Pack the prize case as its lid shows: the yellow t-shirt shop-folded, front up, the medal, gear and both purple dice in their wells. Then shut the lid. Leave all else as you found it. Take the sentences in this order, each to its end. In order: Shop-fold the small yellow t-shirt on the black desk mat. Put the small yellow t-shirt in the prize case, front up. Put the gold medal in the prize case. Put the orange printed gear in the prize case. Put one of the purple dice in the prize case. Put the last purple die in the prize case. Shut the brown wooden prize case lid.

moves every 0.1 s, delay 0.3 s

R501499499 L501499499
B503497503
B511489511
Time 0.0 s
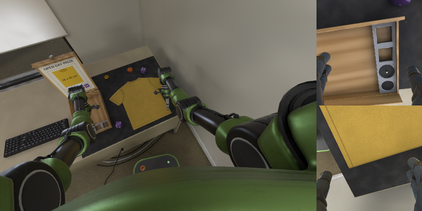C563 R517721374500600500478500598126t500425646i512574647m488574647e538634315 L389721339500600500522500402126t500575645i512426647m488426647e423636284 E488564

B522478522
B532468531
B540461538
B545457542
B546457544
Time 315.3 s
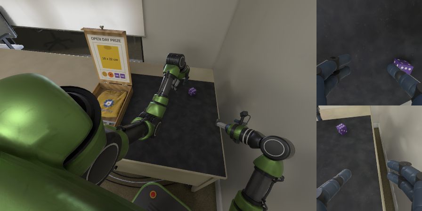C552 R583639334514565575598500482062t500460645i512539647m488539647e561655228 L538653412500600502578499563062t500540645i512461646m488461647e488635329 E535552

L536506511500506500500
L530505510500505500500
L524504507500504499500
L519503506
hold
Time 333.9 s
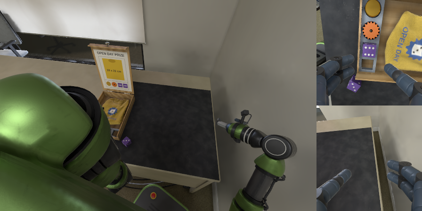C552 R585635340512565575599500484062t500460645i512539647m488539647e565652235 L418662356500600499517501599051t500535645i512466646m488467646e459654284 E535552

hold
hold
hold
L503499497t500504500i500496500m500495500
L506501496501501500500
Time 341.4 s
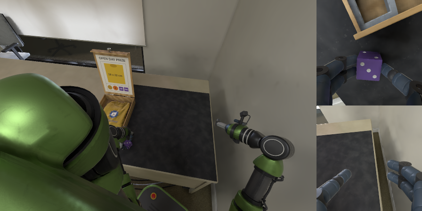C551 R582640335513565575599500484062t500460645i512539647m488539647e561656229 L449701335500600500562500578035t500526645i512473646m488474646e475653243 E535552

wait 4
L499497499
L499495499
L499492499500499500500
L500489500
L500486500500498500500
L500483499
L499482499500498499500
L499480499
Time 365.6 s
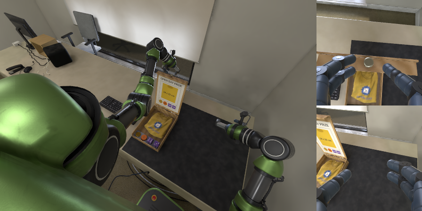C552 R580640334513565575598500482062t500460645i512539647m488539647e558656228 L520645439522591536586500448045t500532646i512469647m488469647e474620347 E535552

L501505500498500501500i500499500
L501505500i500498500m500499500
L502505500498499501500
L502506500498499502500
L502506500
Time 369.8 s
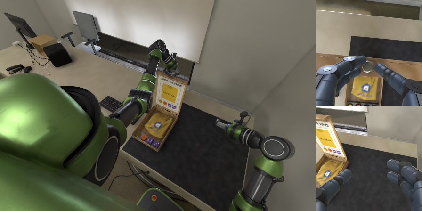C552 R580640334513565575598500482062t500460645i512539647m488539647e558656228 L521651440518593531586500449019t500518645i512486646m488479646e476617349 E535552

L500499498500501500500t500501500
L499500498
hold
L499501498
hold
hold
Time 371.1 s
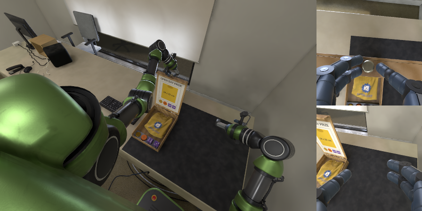C552 R580640334513565575598500482062t500460645i512539647m488539647e558656228 L521652440518593531586500448019t500519645i512483647m488482646e476617349 E535552

Lt500501500m500502500
Lt500496498i500505498m500503499
Lt500491496i500509497m500506497
Lt500488495i500510496m500508496
Li500510496
Lt500493497i500507497m500505498
L500498498t500493498
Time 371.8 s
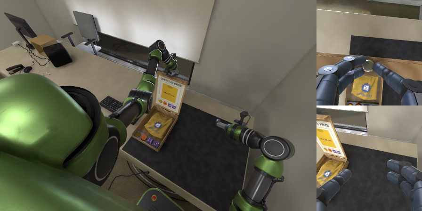C552 R580640334513565575598500482062t500460645i512539647m488539647e558656228 L521652440518593531586500449011t500515645i512486647m488486646e476617349 E535552

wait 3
L499498496501500499500
L498497494502500499500
L496497491
L494497488502501499500
L492497485502501499500
L491497482503500499500
L489497479503500498500
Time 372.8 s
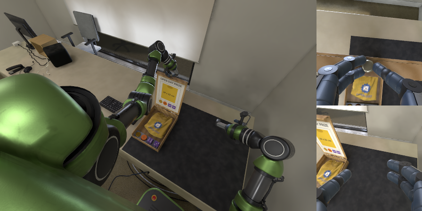C552 R580640334513565575598500482062t500460645i512539647m488539647e558656228 L520651438519593532586500449011t500514645i512486646m488486646e475619347 E535552

L487498476503500498500
L486498474504500498500i500508497m500506498
L485499472504500498500t500491496i500509497m500507497
L485500471504500498500t500490496m500508497
L484501471504500498500t500489496i500510497m500509497
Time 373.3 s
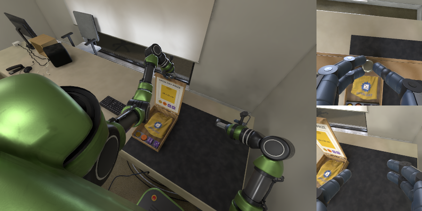C552 R580640334513565575598500483062t500460645i512539647m488539647e558656228 L516651432521591535586500449011t500514645i512486646m488486646e473627342 E535552

L484502471504500498500t500490496i500510496
L484503472504500498500
L485504472504500498500
L485505472504500498500
L485506472504500498500
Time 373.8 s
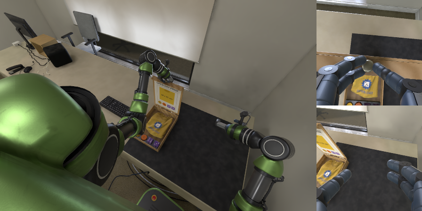C552 R580640334513565575598500483062t500460645i512539647m488539647e558656228 L510651421524588541586500449010t500514645i512487646m488486646e468639330 E535552

L485507472504500497500
L485508472504500497500
L485509472
L485510473503500498500
L486511473504500498500
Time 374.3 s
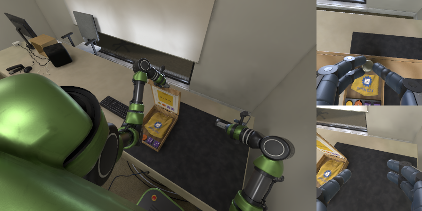C552 R580640335513565575598500483062t500460645i512539647m488539647e558656228 L505653412527585545586500449010t500514644i512487646m488486646e465645321 E535552

L486512474504500498500
L486513474504500498500
L487514475503500498500
L488514477503500498500
L489513479503500498500
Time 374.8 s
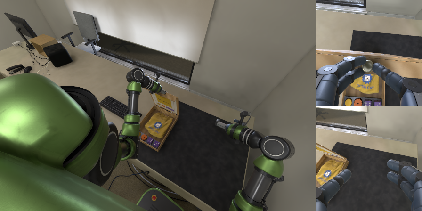C552 R580640335513565575598500483062t500460645i512539647m488539647e558656229 L499657403530581550586500449010t500514644i512487646m488486647e461651309 E535552

L490513482503500498500
L492512485i500509497m500510495
L494510487502500499500
L495509490
L496508492
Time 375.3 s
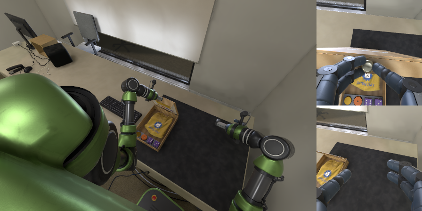C552 R580640335513565575598500483062t500460645i512539647m488539647e559656229 L494661395532578554586500449010t500514644i512487646m488486647e459655298 E535552

hold
L500504497500500500500
L501503499
hold
hold
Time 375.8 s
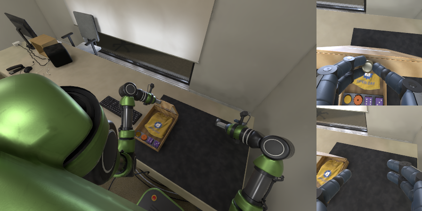C552 R580640335513565575598500482062t500460645i512539647m488539647e559656229 L492663391533577555586500449010t500513644i512486645m488486646e459657292 E535552

L501505500
L500507498
L498510495
L497512492500500499500
L495514489501500499500
L493516487502500498500
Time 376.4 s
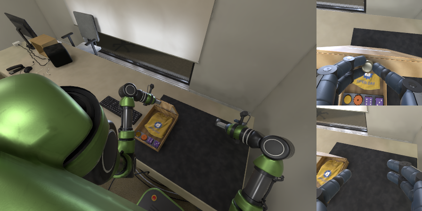C552 R580640335513565575598500482062t500460645i512539647m488539647e559656229 L492664391533576556586500449010t500513644i512486645m488486646e459657290 E535552

L492518484502501498500
L490520482503500498500t500492497i500509498m500511495
L489522480503500498500
L489524479504500498500
L489525478504500498500
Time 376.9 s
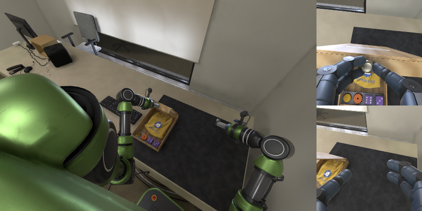C552 R583641334513565575598500482062t500460645i512539647m488539647e561658229 L491669385535574557586500449010t500513644i512486645m488485646e461660281 E535552

L489527478504500498500
L489528479504500498500
L489528479504500497500
L490529480504500497500
L490530481504500497500
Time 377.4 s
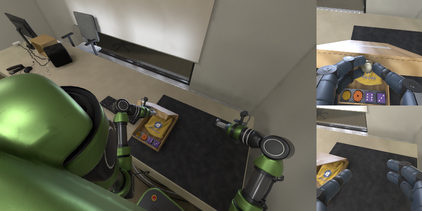C552 R583641334513565575598500482062t500460645i512539647m488539647e561658229 L486677377537569562586500449010t500513644i512486646m488485646e462660268 E535552

L491530482504500498500
L491531482504500498500
L492532483504500498500
L492532484504501497500
L493533485504501497500
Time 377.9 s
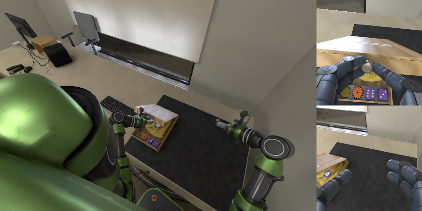C552 R583641334513565575598500482062t500460645i512539647m488539647e561658229 L482687369539564566586500449010t500513644i512486646m488485646e466659257 E535552

L493533486504501497500
L493533487504500498500
L494533487504500498500
L494533488504500498500
L495532490503500498500
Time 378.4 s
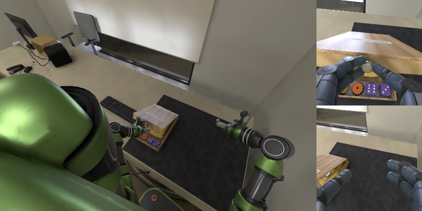C552 R583641335513565575598500482062t500460645i512539647m488539647e561658229 L478697363542559569586500448010t500513644i512486646m488485646e469658253 E535552

L495529491503500498500
L496526493503500498500
L497523494503500498500
L498520496
L499516497502500499500
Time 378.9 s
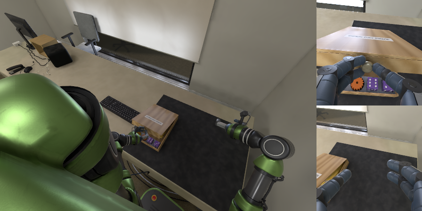C552 R583641334513565575598500482062t500460645i512539647m488539647e561658229 L475709357544554572586500449011t500513644i512486646m488485646e472657251 E535552

L499513498
hold
hold
hold
Li500511497m500513496
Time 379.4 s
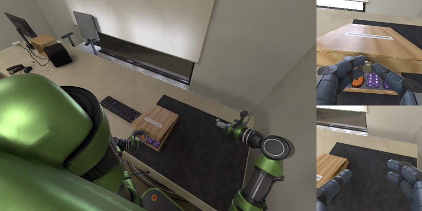C552 R583641334513565575598500482062t500460645i512539647m488539647e561658229 L474715355545551574586500448011t500513644i512485646m488485646e473657252 E535552

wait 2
L500502501501500500500
L499505501502500500500
L499509500502500499500
L498513499503500499500
L497517498503500499500
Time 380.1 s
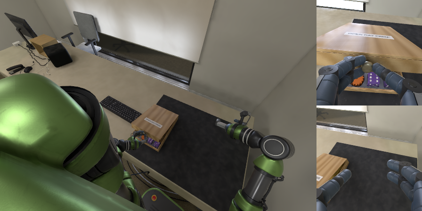C552 R583641334513565575598500482062t500460645i512539647m488539647e561658229 L474716355545550574586500449010t500513644i512486647m488485646e473657253 E535552

L497520497503500499500
L497523497503499498500
L497524497503499498500
L497525497503500498500
L497525497503500499500
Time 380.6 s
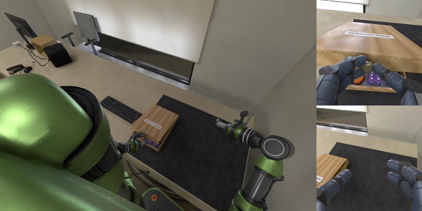C552 R583642334513565575598500482062t500460645i512539647m488539647e561658229 L473722354546547576586500448010t500514644i512486647m488486646e473658255 E535552

L497525498504500499500
L497525498504500499500
L498524498504500498500t500492498i500510496m500512495
L498524499
L498522499503500498500
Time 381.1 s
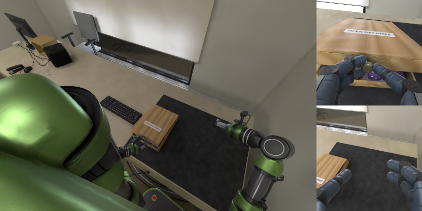C552 R580640335513565575598500482062t500460645i512539647m488539647e559656229 L469730353547542578586500449010t500514644i512487647m488486646e468657260 E535552

L499520500
L499516500
L499512500502499500500
hold
hold
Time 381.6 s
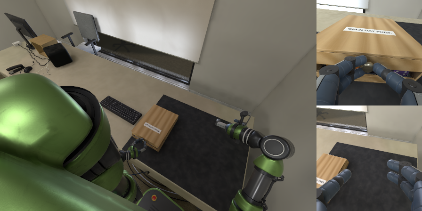C552 R580640335513565575598500483062t500460645i512539647m488539647e559656229 L468738352548538579586500448010t500514644i512487647m488486646e464658266 E535552

L500501501500500500500
hold
hold
hold
L499500501
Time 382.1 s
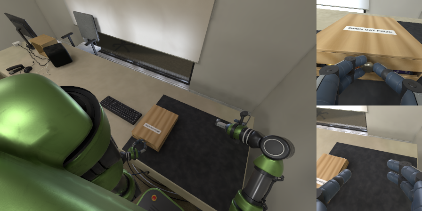C552 R580640335513565575598500482062t500460645i512539647m488539647e559656229 L468740352547537580586500449010t500514645i512487647m488486646e463658267 E535552

L499501501
L498502500501500500500
L498503500
L499504500
L499505500501500500500
L499505500
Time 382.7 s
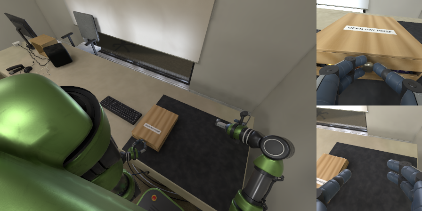C552 R580640335513565575598500482062t500460645i512539647m488539647e559656229 L468740352548537580586500449010t500515645i512487647m488486646e463658268 E535552

L499505500
L499504500501499500500
L499504500
L499504500
L499504500501500500500
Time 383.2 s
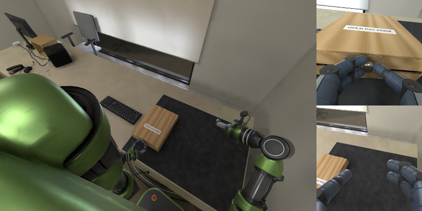C552 R580640335513565575598500482062t500460645i512539647m488539647e558656229 L468742352548536580586500448010t500515645i512488647m488487646e461658270 E535552

L499505500
L499505500501500500500
L499505500
L499505500
L499504500501499500500
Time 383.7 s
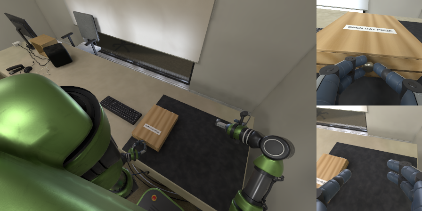C552 R580640335513565575598500482062t500460645i512539647m488539647e558656229 L468744352548535580586500448010t500515645i512488647m488487646e459658272 E535552

L499504500
L500499499500500500500
L499499500
hold
hold
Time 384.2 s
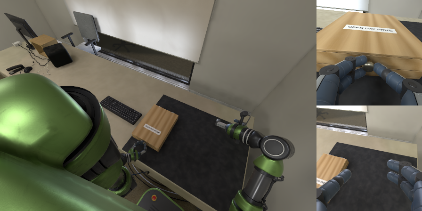C552 R580640335513565575598500482062t500460645i512539647m488539647e558656229 L468745352548534581586501449010t500515645i512488647m488488646e458658274 E535552

Lm500509496
hold
L500500500501499500500t500492498i500507497m500507497
Lt500497499i500503499m500503499
Lt500501500i500499500m500499500
L499499500t500502500i500498500m500498500
Lt500503500i500497500m500497500
